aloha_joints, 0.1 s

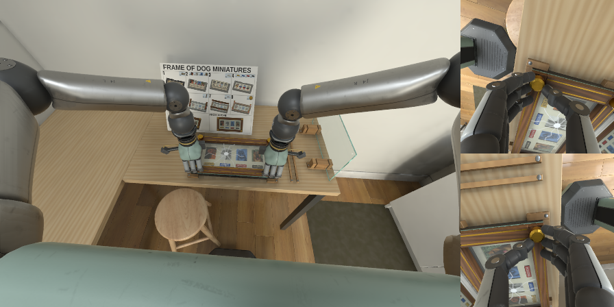R joints 104 25 -124 106 -60 7 -9, 479 -124 56, -4 1 -100, -100 2 4, 11, tips 0 -14 143, 23 16 146, 0 14 146, -23 11 145. L joints 95 36 -111 107 -71 1 -9, 480 169 56, -4 -2 -100, 98 19 -4, 15, tips 0 16 144, 23 -12 146, 0 -17 147, -23 -13 145. Torso joints 710. Base. Head 4 54. Camera 128 6 647, 58 4 -82, 7 -100 0
[1.659, 0.621, -1.944, 1.870, -1.237, 0.010, -0.150, 0.12, 0.000, 0.016, 0.144, 0.023, -0.012, 0.146, 0.000, -0.017, 0.147, -0.023, -0.013, 0.145, 1.810, 0.430, -2.158, 1.858, -1.044, 0.116, -0.165, 0.08, 0.000, -0.014, 0.143, 0.023, 0.016, 0.146, 0.000, 0.014, 0.146, -0.023, 0.011, 0.145, 0.710, 0.000, 0.000, 0.000, 0.070, 0.951]

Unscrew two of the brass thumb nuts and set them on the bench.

[1.624, 0.645, -1.895, 1.868, -1.258, -0.014, 0.290, 0.01, 0.000, 0.007, 0.141, 0.023, -0.009, 0.144, 0.000, -0.008, 0.144, -0.023, -0.012, 0.145, 1.852, 0.407, -2.218, 1.884, -0.993, 0.124, -0.592, 0.00, 0.000, -0.006, 0.140, 0.023, 0.008, 0.144, 0.000, 0.011, 0.145, -0.023, 0.011, 0.145, 0.710, 0.000, 0.000, 0.000, 0.068, 0.950]
